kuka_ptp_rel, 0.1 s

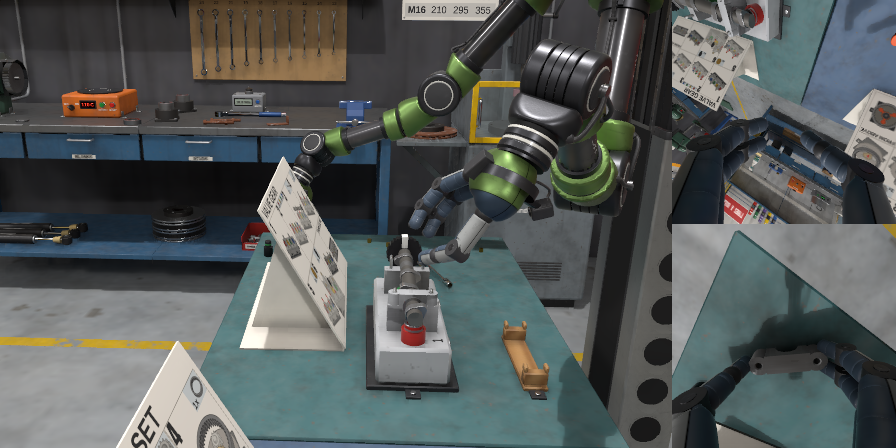R joints 13 31 38 41 -50 107, 660 -293 20, 0 0 -100, -77 -63 0, 69, tips 0 -42 145, 12 44 147, -12 45 147. L joints 62 11 116 15 -95 -125, 409 572 326, 62 -33 -72, -1 91 -42, 36, tips 0 27 145, 12 -26 146, -12 -26 146. Torso joints 736. Base. Camera 489 1300 585, 4 -95 -32, -100 -4 1

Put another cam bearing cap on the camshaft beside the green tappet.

R: PTP_REL {A1 -0.24, A2 -0.99, A3 3.32, A4 -1.08, A5 -1.45, A6 0.63}
R: GRIP(54.5)
L: GRIP(35.9)
